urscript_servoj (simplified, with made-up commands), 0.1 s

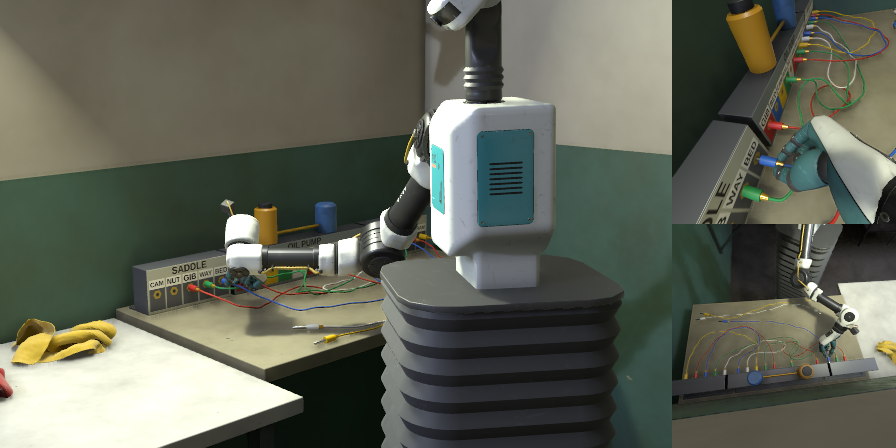R joints 14 37 76 -11 -88 157, 414 -649 871, 52 -48 -70, -80 -56 -21, 0, tips 14 37 125, 16 57 126, 7 43 74, -10 40 66, -21 39 60. Torso joints 360. Base. Camera 446 1514 1442, -13 -97 -20, -99 13 -1
servoj([0.2376, 0.6439, 1.3206, -0.1846, -1.5354, 2.7365])
rq_move(255)
set_thumb([0.014, 0.037, 0.125])
set_index([0.016, 0.057, 0.126])
set_middle([0.007, 0.043, 0.074])
set_ring([-0.010, 0.040, 0.066])
set_little([-0.021, 0.039, 0.060])
set_torso([0.360])
set_base([0.000, 0.000, 0.0000])

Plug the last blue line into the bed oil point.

servoj([0.2687, 0.6424, 1.2729, -0.1916, -1.5060, 2.7240])
set_thumb([0.016, 0.037, 0.124])
set_index([0.016, 0.056, 0.126])
set_base([0.000, 0.000, 0.0003])
